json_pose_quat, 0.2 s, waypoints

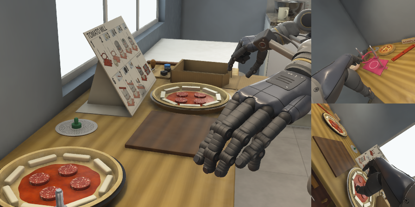R 439 -224 1018, 42 -3 -91, 80 49 35, 33, tips 15 14 125, 15 80 125, 6 44 74, -10 40 66, -21 39 60. L 354 485 1085, 28 29 -91, -44 -81 -39, 96, tips 15 12 123, 21 -106 124, 4 -106 125, -13 -107 122, -28 -104 102. Base. Camera 304 924 1322, 31 -88 -35, -94 -34 2
{"right": {"position": [0.439, -0.224, 1.018], "rotation": [0.192, 0.496, 0.842, 0.095], "gripper": 0.033, "thumb": [0.015, 0.014, 0.125], "index": [0.015, 0.080, 0.125], "middle": [0.006, 0.044, 0.074], "ring": [-0.010, 0.040, 0.066], "little": [-0.021, 0.039, 0.060]}, "left": {"position": [0.354, 0.485, 1.085], "rotation": [0.180, -0.946, 0.251, -0.102], "gripper": 0.096, "thumb": [0.015, 0.012, 0.123], "index": [0.021, -0.106, 0.124], "middle": [0.004, -0.106, 0.125], "ring": [-0.013, -0.107, 0.122], "little": [-0.028, -0.104, 0.102]}, "base": [0.000, 0.000, 0.000]}

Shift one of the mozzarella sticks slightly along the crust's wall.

{"right": {"position": [0.400, -0.221, 1.023], "rotation": [0.183, 0.513, 0.832, 0.103], "little": [-0.021, 0.039, 0.059]}, "left": {"position": [0.355, 0.485, 1.085], "rotation": [0.180, -0.946, 0.247, -0.104]}, "base": [-0.001, -0.001, 0.000]}
